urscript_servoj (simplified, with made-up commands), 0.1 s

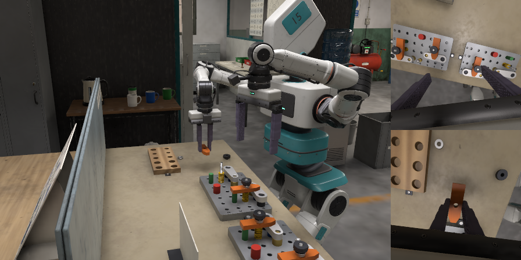R joints 111 26 -103 98 -72 84 -12, 447 -89 949, 0 -1 -100, -99 17 0, 30. L joints 134 44 -117 69 -64 106 -149, 499 360 1126, 0 0 -100, 17 -99 0, 128. Torso joints 313. Base. Camera 1070 1177 1476, -40 -87 -30, -91 42 0
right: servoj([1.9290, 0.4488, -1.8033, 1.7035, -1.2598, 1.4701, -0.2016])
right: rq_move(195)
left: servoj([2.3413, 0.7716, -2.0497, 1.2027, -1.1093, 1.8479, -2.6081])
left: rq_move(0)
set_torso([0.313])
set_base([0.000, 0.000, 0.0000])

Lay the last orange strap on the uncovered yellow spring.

right: servoj([1.8969, 0.3064, -1.7232, 1.5768, -1.2611, 1.5205, -0.5991])
right: rq_move(255)
left: servoj([2.3414, 0.7727, -2.0496, 1.2037, -1.1088, 1.8477, -2.6081])
set_base([0.000, 0.000, -0.0001])
